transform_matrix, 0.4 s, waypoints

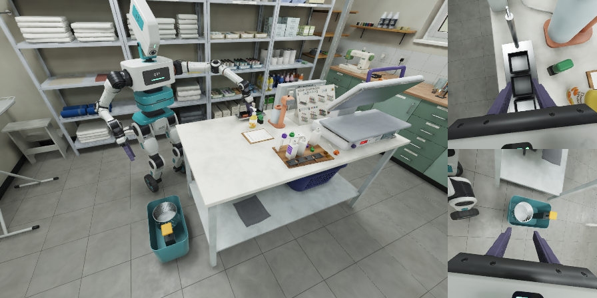R 258 -359 729, 36 7 -93, 86 -40 30, 60. L 602 547 899, 14 32 -94, 91 -42 0, 53. Base. Camera 1418 -665 1610, -53 59 -61, 72 69 3
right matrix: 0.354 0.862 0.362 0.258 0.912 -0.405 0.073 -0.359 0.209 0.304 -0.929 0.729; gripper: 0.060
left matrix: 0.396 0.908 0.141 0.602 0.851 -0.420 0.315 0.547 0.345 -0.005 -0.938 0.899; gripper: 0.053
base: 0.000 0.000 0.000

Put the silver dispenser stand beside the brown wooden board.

right matrix: 0.353 0.862 0.364 0.257 0.911 -0.405 0.074 -0.360 0.211 0.305 -0.929 0.728
left matrix: 0.551 0.811 0.198 0.549 0.759 -0.585 0.286 0.421 0.348 -0.007 -0.938 0.962; gripper: 0.043
